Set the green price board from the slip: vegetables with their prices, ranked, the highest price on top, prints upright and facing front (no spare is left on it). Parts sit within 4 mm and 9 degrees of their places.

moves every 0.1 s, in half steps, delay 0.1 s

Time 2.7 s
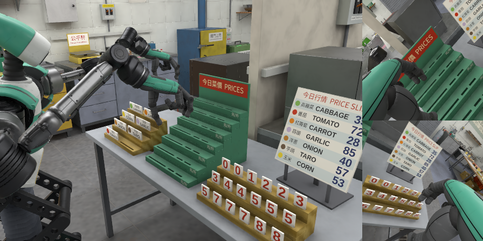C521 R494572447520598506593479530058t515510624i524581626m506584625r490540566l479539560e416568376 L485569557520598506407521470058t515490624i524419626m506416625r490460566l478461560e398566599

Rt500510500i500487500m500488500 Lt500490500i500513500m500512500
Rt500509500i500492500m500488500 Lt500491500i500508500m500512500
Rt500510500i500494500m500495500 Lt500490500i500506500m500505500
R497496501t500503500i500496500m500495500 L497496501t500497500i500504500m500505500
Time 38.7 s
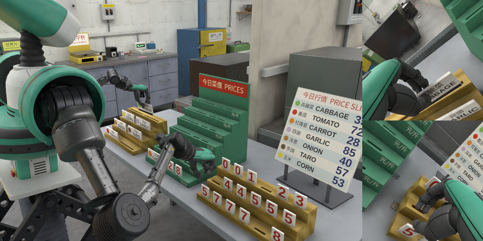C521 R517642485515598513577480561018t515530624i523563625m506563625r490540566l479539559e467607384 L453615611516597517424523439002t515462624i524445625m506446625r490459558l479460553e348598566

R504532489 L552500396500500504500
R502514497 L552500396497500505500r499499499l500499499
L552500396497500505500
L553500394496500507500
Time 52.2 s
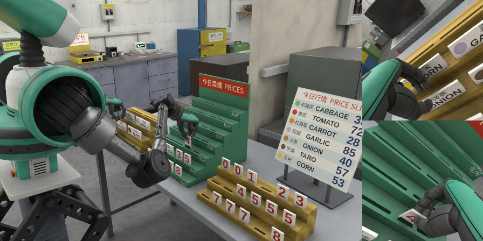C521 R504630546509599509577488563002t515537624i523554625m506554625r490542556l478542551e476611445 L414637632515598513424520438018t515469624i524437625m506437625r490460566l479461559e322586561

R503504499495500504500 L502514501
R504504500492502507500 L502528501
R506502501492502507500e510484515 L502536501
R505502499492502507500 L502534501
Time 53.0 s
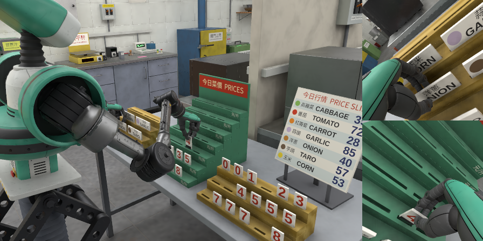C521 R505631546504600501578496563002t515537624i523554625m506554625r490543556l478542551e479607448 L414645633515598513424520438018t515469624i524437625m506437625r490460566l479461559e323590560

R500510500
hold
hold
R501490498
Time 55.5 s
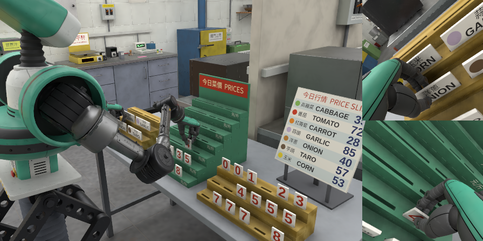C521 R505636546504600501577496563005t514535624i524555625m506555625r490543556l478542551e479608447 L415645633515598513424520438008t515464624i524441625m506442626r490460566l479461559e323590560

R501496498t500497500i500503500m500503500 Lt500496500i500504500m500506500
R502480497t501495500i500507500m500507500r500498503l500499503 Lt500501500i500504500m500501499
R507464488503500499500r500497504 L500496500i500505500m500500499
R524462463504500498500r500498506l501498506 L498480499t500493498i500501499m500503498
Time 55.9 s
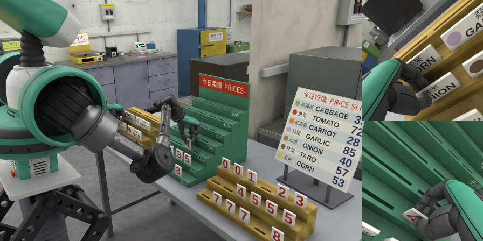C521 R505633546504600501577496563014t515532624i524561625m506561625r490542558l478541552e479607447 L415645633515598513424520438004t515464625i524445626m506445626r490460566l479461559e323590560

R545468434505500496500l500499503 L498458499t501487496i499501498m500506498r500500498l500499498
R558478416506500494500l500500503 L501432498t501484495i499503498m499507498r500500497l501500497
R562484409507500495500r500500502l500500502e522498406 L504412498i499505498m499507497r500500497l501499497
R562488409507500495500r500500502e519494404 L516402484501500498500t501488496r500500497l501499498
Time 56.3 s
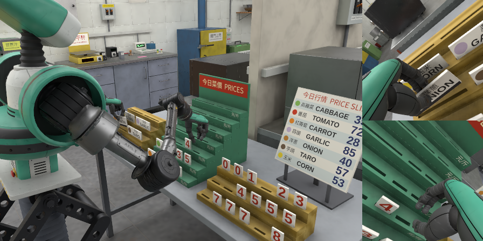C521 R514628532508600505577491563018t515530624i524563625m506563625r490540563l478540557e483608436 L415635633515598513424520438001t515462624i524444625m506446626r490460564l479461557e322586561

R562488409506500494500r500500502e513490406 L532404470504500498500r500500497l500500498
R562490409506502494500r500500502l501500501e508486407 L554430448506500494500r500500497l500500498
R562490409506502494500 L574456432507500492500
R560496412506500494500l500499501 L585482422506500494500r500499497l500499498
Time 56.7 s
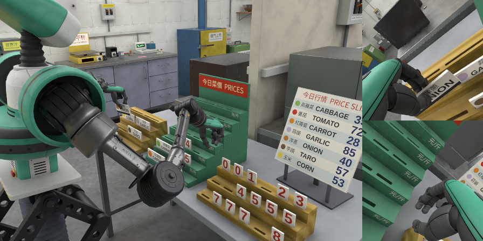C521 R528625514512599510577485562018t515530624i524563625m506563625r490540565l479540559e486606416 L423618625518597516425524439001t516462624i524445625m506446625r490460560l479460554e321581563

R557504418506500494500l500499501 L589492420507500495500
R542516439 L589496420
R524526463503502499500 L587496419505502496500t500488496r500499498l500499498
R509522484 L588496421
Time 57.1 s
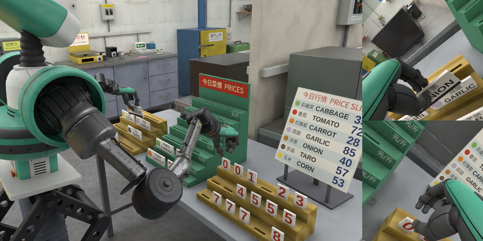C521 R538627500514598513576481562018t515530624i524563625m506563625r490540566l479539560e485602400 L441616609520596520425528440001t516462624i524445625m506446625r490459558l479459553e330591564

R505510496501500498500 L588498421500500500500
R502500501 L590496421498500503500r499499499
L589496420496500507500
L589496420497500510500
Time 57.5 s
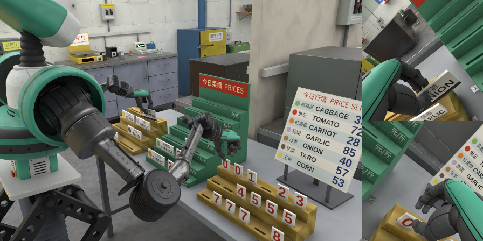C521 R539629499515598514576480561018t515530624i524563625m506563625r490540566l479539560e484602398 L460616593519596520425528440001t515462625i524445625m506446625r490458556l478458551e348602563

L588496421494500510500
L589500422493502512500
L586508425492502514500
L575530435493500512500
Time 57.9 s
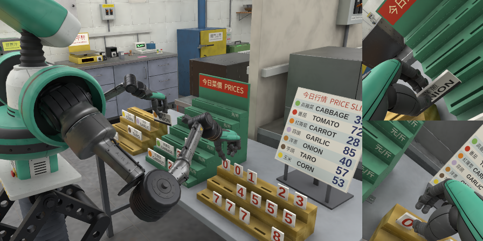C521 R539629499515598514576480561018t515530624i524563625m506563625r490540566l479539560e484602398 L478616577511598516423519439001t515462625i524445625m506446625r490458556l478458551e372606560

L558554448493500508500
L534564469495500504500
L513556486
L501534498
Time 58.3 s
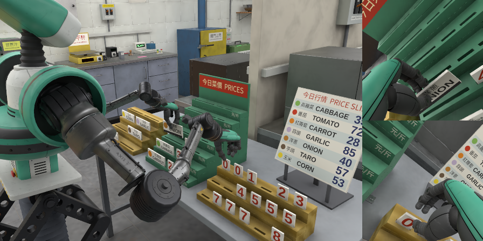C521 R539629499515598514576480561018t515530624i524563625m506563625r490540566l479539560e484602398 L488627568505599512422512438001t515462625i524445625m506446625r490458556l478458551e385608554

hold
L500500500
hold
R500502500 L500500500
R500514500499500502500 L500502500502504504500
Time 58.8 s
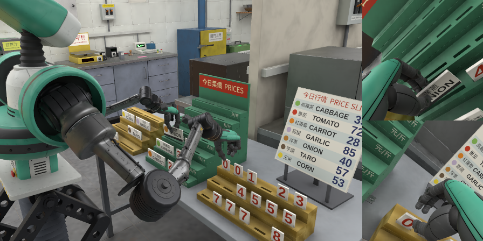C521 R539629499515598514576480561018t515530624i524563625m506563625r490540566l479539560e484602398 L488630567506599512422512439001t515462625i524445625m506446625r490458556l478458551e384609553

R498528499 L500504500505508507500
R498534499 L502504501507510508500
R500532500 L503506499507510508500
R500522500 L501508498
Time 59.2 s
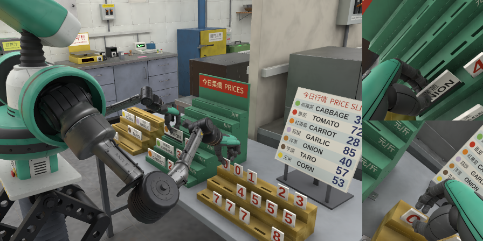C521 R539635499514598513577481561018t515530624i524563625m506563625r490540566l479539560e483603398 L488631568502599515418510443001t515462625i524445625m506446625r490458556l478458551e385608553

L501510498
L501510498
L502510497
L498510499495500497500
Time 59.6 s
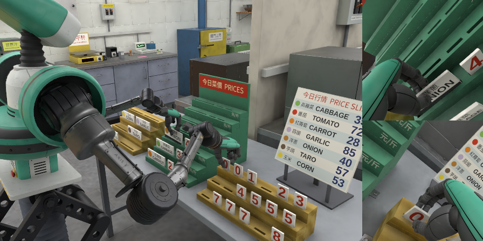C521 R539637499514598513577480561018t515530624i524563625m506563625r490540566l479539560e482604398 L489633567500599516417509445001t515462625i524445625m506446625r490458556l478458551e386608553

L495510504492500493500m500507496r500499500
L495506504494500494500
hold
hold
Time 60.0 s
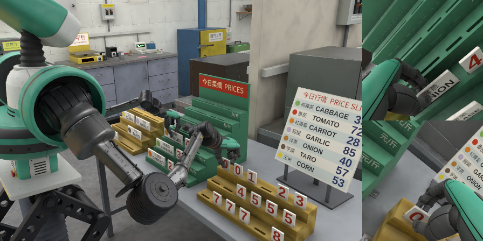C521 R539637499514598513577480561018t515530624i524563625m506563625r490540566l479539560e482604398 L488635568503599512417510444001t516462625i524445625m507447625r490457556l478458551e383609553

hold
Rt500504500i500495500m500495500 L499504502t500494498i499502499m499504498
L499510502t499500500i500501500m500501500
Rt500504500i500495500m500495500 Lt500501500i500499500m500499500
Rt500504500i500494500m500495500 L500504500t500501500i500498500m500498500
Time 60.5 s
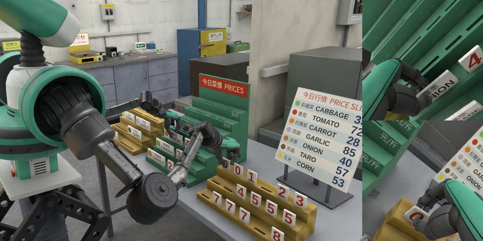C521 R539637499514598513577480561011t515533624i524559626m506559625r490540566l479539560e482604398 L488636568503599513418510444003t515464625i524445625m507446625r490457556l478458551e383610553

Rt500504500i500495500m500495500 Lt500501500i500497500m500497500
Rt500504500i500494500m500494500 L500496500t500502500i500497500m500497500
Rt500501499i500498499m500499499 L499478502t500506500i500494500m500492500r500502503l501502502e503490511
R498496499t500506498i499497498m500498498r500500499l500500499 L493458508t500505499r500503504l501503503
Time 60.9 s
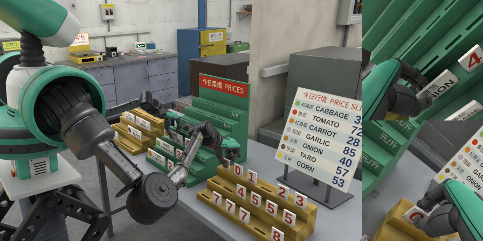C521 R539636499514598513577480561003t515536625i524554626m507554626r490540566l479539560e482604398 L488636568503599512417510444009t515466625i524441625m507443625r490457556l478458551e383610553

R498480499t501511496i499496497m499497497r500500497l501500497 L472452532499498497500r500502507l500502505
R498462503t501512496m499496498 L448456558t500501500m499499500
R484452523497500501500i499495499r500500497l501501497 L430472580499498497500r500500504l500500502
R468456546496500502500t501510497m500495498r500500497l501500497 L425486588500498496500r500500502l501500502
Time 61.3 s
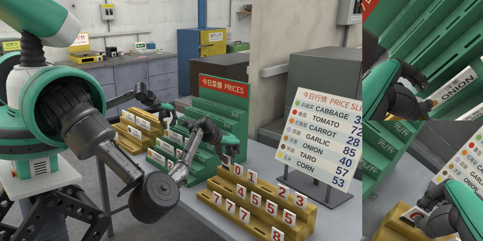C521 R538632499514598513577481561002t515537624i524554625m506554625r490540563l479539557e483603398 L481627576505599512418511444018t515470624i524437625m507437625r490460563l478461556e379607557

R451470571498500503500r500500497l500500498 L424494590500498496500r500500502
R442484587497500505500i498495498r500500497l500500498 L423496589500496496500l501500502
R437494595495500504500 L424494587r500500501l500500502
R436496597495500504500i499495498r500501497l500501498e502510596 L424496587499498497500e425470521
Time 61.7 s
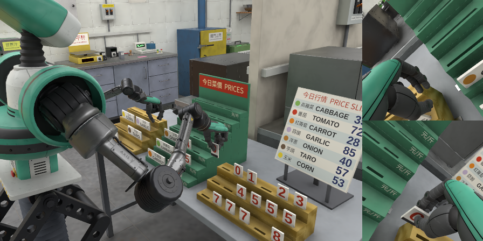C521 R528626514511599511577484562002t515537624i523554625m506554625r490540560l479539554e485606411 L465625594508599513420514442018t515470625i524437625m506437625r490460566l479461558e362605563

R436500594497498505500 L425496588500498496500e427466518
R441506586497498505500 L425496588500496496500
R457520563m500496498r499501499l500501499 L424496587500496496500
R473530538499500502500 L424494587500498496500
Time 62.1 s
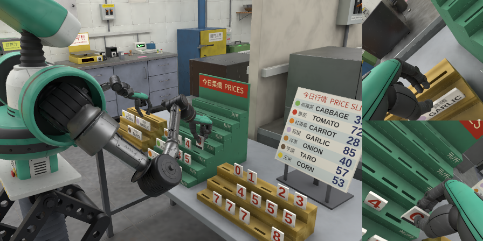C521 R515627532508599508577489563002t515537624i524553625m506554625r490541557l479540552e484608430 L450625612510599513421516440018t515470625i524437625m506437625r490460566l478461559e348598566

R489522515 L424496587500498496500
Rr500501499l500501499 L426496587500496496500
R500500500500500500500 L427500585
L430506580499498497500
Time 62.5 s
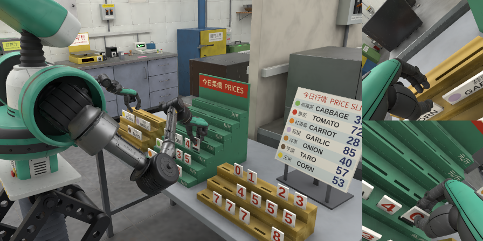C521 R513631535508599508577489563002t515537624i524553625m507554625r490542556l478542551e482609434 L434624630514598513423519439018t515470625i524437625m506437625r490460566l478461559e337591567

R500500500 L449520560499498497500
L468532535
L487524514
hold
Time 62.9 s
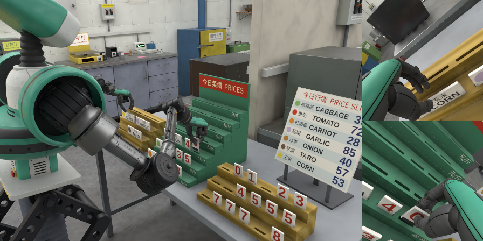C521 R513631535508599507577489563002t515537624i524553625m507554625r490542556l478542551e482609434 L424628641515598513424519438018t515470625i524437625m506437625r490460566l478461559e334589567

hold
hold
hold
hold
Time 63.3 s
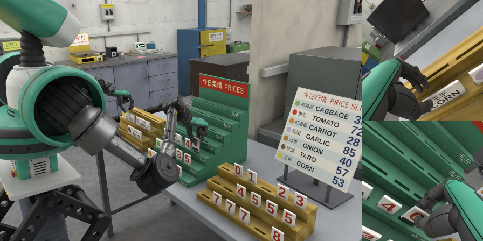C521 R513631535508599507577489563002t515537624i524553625m507554625r490542556l478542551e482609434 L424628641515598513424519438018t515470625i524437625m506437625r490460566l478461559e334589567

hold
hold
hold
hold
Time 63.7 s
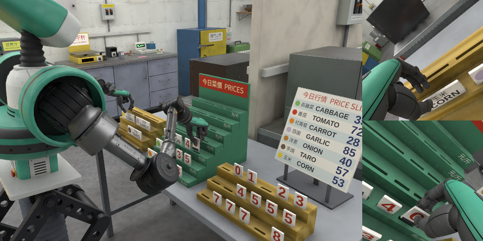C521 R513631535508599507577489563002t515537624i524553625m507554625r490542556l478542551e482609434 L424629641515598513424519438018t515470625i524437625m506437625r490460566l478461559e334589567

hold
R500502500502502501500
R501506498503504499500
R501508498504504498500
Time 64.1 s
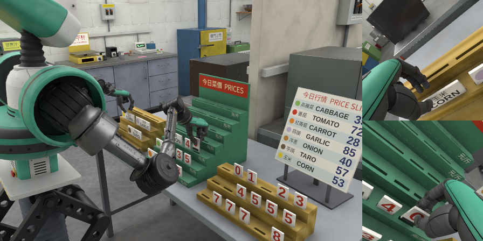C521 R513631535507599508578489562002t515537624i524553625m507554625r490542556l478542551e482609434 L424629641515598513424519438018t515470625i524437625m506437625r490460566l478461559e334589567

R501508498504502498500
R501510498503502499500
R500512500
R500512500
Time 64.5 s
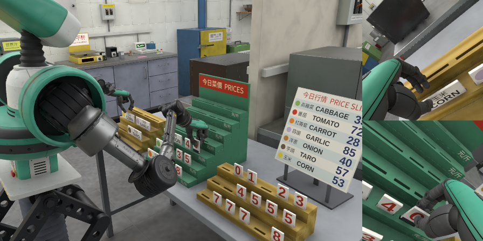C521 R513633535509599510579487560002t515537624i524553625m507554625r490542556l478542551e481610433 L424629641515598513424519438018t515470625i524437625m506437625r490460566l478461559e334589567

R500510500
Rt502511497r500501500
hold
hold
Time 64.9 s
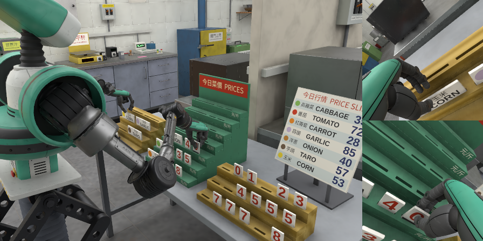C521 R513635535509599510579487560002t515537624i524553625m507554625r490543556l478542551e480611433 L424629641515598513424519438018t515470625i524437625m506437625r490460566l478461559e334589567

R500506500t501505498i499497499m500498499
R500512500t500500499i500499500m500499500r500499500
R500512500t500499500i500501500m500501500
R500506500t500499500i500502500m500502500
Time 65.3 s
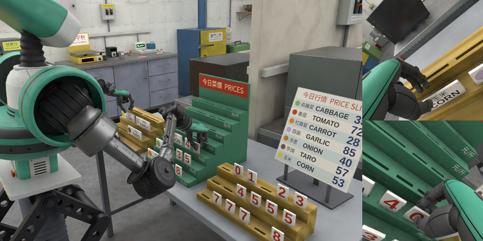C521 R513637535509599510579487560004t515536624i524554626m507554625r490542556l478542551e480611433 L424629641515598513424519438018t515470625i524437625m506437625r490460566l478461559e334589567

Rt500498500i500503500m500503500
R498496499t500498500i500503500m500503500
R499478497t500495500i500508500m500507500r500500503l500499503
R504456493t500497500r500499504
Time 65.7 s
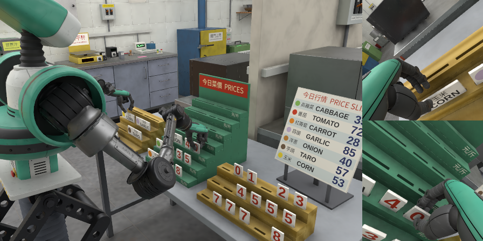C521 R513637535509599510579487560009t515533624i524557626m507558625r490542556l478542551e480611433 L424629641515598513424519438018t515470625i524437625m506437625r490460566l478461559e334589567

R517442471499500502500t500498500r500497504l501498506
R533442440r500499506l500499503
R545462415496500502500l500500503
R553484401495498504500m499500500l500500502e521482417
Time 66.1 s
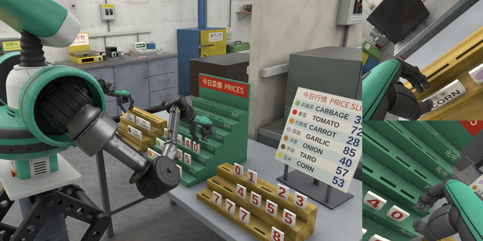C521 R518626527508599510579488560018t515531624i524564626m507563625r490540563l478540556e483609429 L424629641515598513424519438018t515470625i524437625m506437625r490460566l478461559e334589567

R555498398r500500502e514478409
R558502397
R555502398l501500501
R553502397
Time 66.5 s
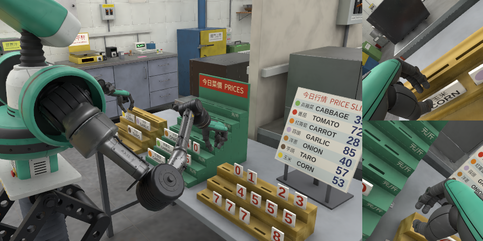C521 R529625506506599508578490561018t515531624i524564626m506563625r490540565l478540558e486605411 L424628641515598513424519438018t515470625i524437625m506437625r490460566l478461559e334589567

R553502397l500499501
R556504396501500498500l500499501
R556504396503500495500
R554502395504500493500
